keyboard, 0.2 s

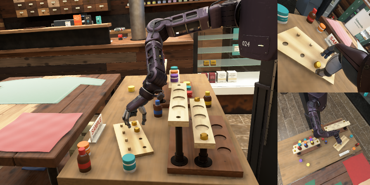R -42 429 818, 0 100 1, -98 0 -18, 44, tips 12 11 105, 20 68 105, 5 68 105, -8 34 56, -18 33 50. Base. Camera 477, -2 34 94, 100 7 0

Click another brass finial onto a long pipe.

> f3 x1 thumb 0 3 0 index 0 -3 0 middle 0 -2 0
